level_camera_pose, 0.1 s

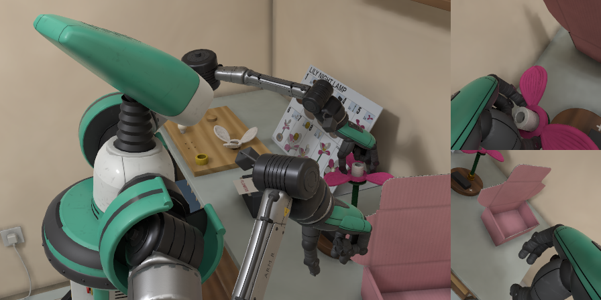R 135 514 592, -1 100 -1, 81 1 59, 37, tips 15 21 124, 24 73 126, 6 73 126, -10 40 66, -21 39 60. L 299 647 1061, 0 100 0, -100 0 8, 27, tips 15 -18 124, 15 -74 126, 6 -45 62, -10 -43 56, -22 -42 51. Base. Camera 1649, -2 47 88, 100 4 0
R534628398499600499581501559037t500500500i500500500m500500500r500500500l500500500 L575662515500600500400500508027t500500500i500500500m500500500r500500500l500500500 B500500500

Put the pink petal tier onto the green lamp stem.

R534628398500600499581501559037i501499500 L574664515500600500400500508011t500489498i501513498m500501501r500501500l501501500
